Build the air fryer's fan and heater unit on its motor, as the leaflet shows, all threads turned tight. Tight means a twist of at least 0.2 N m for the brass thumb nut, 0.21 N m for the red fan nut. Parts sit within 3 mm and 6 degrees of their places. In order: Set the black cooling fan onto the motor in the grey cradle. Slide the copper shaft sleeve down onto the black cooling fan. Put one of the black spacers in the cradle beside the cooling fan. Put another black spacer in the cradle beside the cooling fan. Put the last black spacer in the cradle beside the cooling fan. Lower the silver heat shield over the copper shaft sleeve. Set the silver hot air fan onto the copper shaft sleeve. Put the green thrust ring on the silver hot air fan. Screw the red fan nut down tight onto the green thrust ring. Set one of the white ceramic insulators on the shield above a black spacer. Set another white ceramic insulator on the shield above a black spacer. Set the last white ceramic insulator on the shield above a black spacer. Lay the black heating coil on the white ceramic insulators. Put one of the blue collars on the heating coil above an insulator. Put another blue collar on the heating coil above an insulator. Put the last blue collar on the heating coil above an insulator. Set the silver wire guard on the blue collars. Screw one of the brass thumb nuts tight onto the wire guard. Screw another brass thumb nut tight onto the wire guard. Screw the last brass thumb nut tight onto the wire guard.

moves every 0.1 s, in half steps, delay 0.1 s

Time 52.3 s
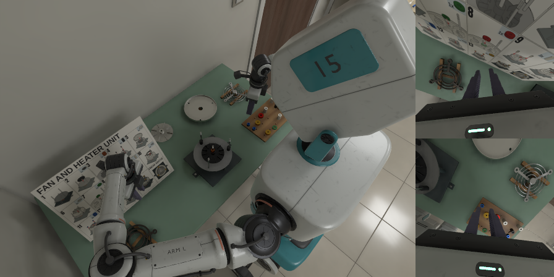C559 R556723425499600500535501594025e630647435 L435729325500600500519500598026e454640256

R599530564
R601530564
R597530562502500498500
R586528555
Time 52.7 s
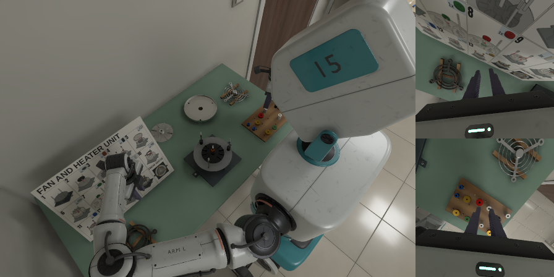C559 R575729437499600500535501594025e647649430 L435728325500600500519500598026e454640256

R571526545
R548520531
R526516517500500498500
R511510509
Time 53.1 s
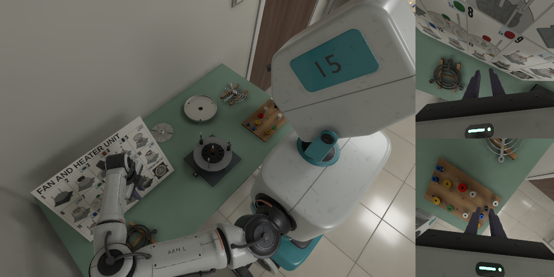C559 R589734446499600500534500594025e659650423 L435728325500600500519500598026e454640256

R502506502
R500502500
hold
R500500500
hold
R500502500
R500516500
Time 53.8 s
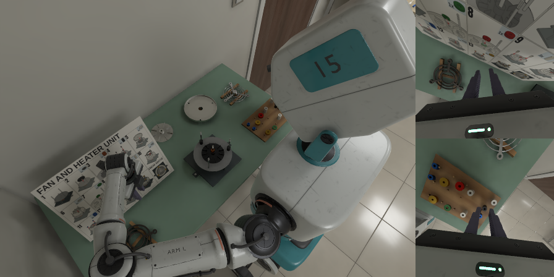C559 R590735447500600500534500594025e659651423 L435728325500600500519500598026e454640256

R500530500
R500534500
R500530500
R500520500
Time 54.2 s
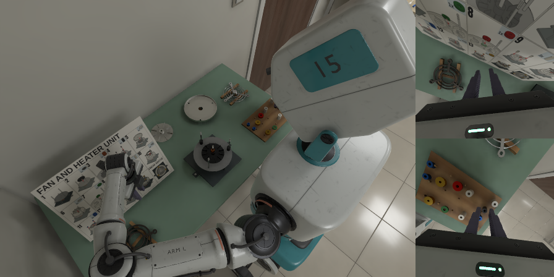C559 R590741447500600500534500594025e657652424 L435728325500600500519500598026e454640256

R500510500
hold
hold
R500500500500500500475
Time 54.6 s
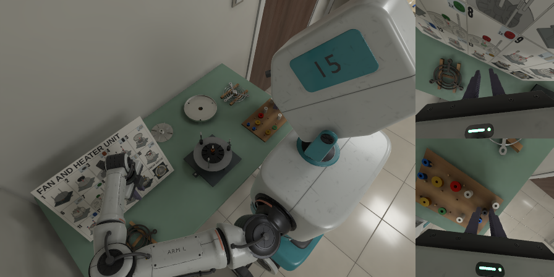C559 R590743447500600500534500594025e657652424 L435728325500600500519500598026e454640256

hold
hold
hold
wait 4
R500484500
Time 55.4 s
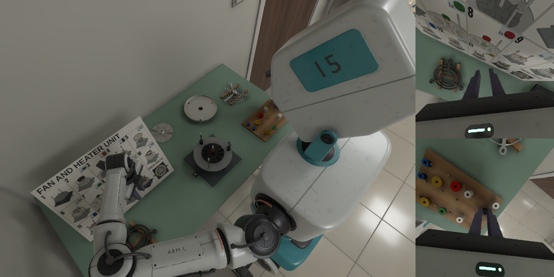C559 R590743447500600500534500594014e657652424 L435728325500600500519500598026e454640256

R495468494500498500500
R475456474500490500500
R453450453500482500500
R435450435500474500500e462488524
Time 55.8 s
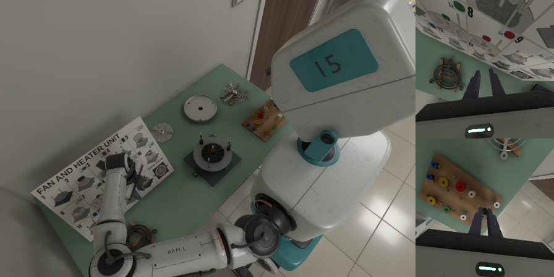C559 R586736443500600500529500596014e656651425 L435728325500600500519500598026e454640256

R423454422500470500500e445484534
R421458416498468500500e429484536 Le500498502
R421460416498468500500
R419458416498468500500
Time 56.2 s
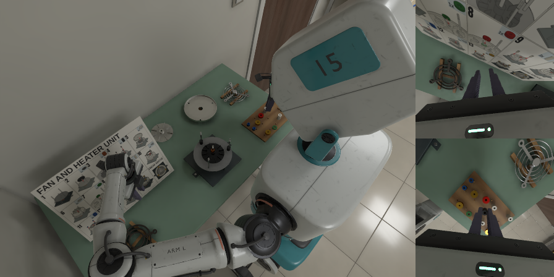C559 R569726425500600501506499600014e641648432 L435729325500600500519500598026e454639256

R418458414498466500500
R419458416498466500500
R419458416500468500500e382472511
R419458416500468500500e381468501
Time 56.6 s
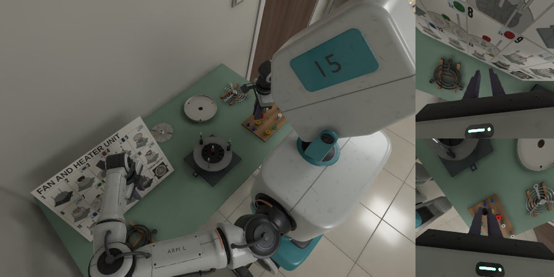C559 R553717409500600500484500599014e623645437 L435728325500600500519500598026e454639256

R419458416498468502500e384470488
R419460416498468502500
R417462416498466502500
R416470414498466502500
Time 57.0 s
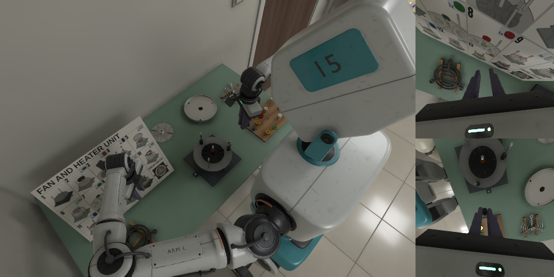C559 R533707387500600500457500590014e589637432 L435728325500600500519500598026e454639256

R414480413500468500500
R414492411500468502500
R416498410498468502500
R425504423498468502500
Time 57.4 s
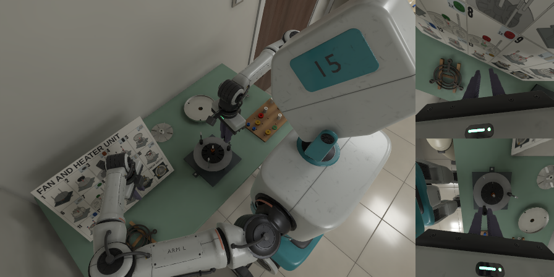C559 R514703367501600500435500576014e565636418 L435729325500600500519500598026e454639256

R437508438500472502500
R457514458500484502500
R478516478
R491512493
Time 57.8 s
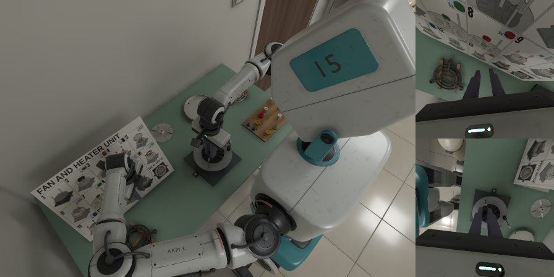C559 R503705356501600500424500565014e556637409 L435729325500600500519500598026e454639256

R498508500
hold
hold
R500500500
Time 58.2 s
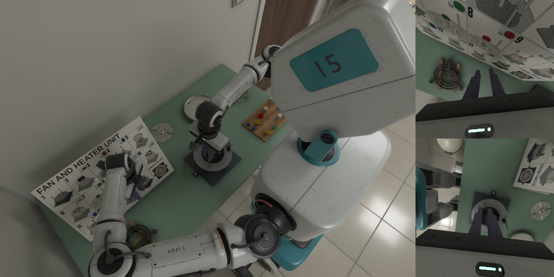C559 R502707355500600500424500565014e555638408 L435728325500600500519500598026e454639256

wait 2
R500502500500498500500
R500504500
R500506500
R500508500
R500508500
